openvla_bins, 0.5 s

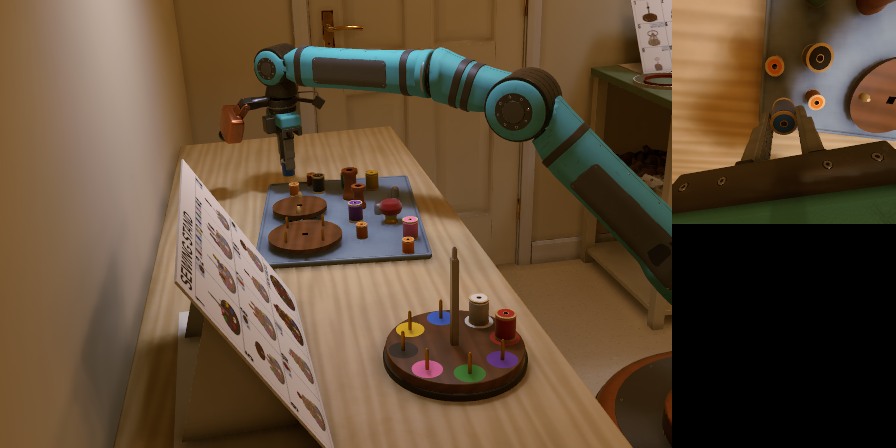R -111 -142 1707, 7 92 38, 38 33 -86, 28. Camera 601, -6 -92 -39

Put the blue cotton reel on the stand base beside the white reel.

159 139 47 127 118 124 52
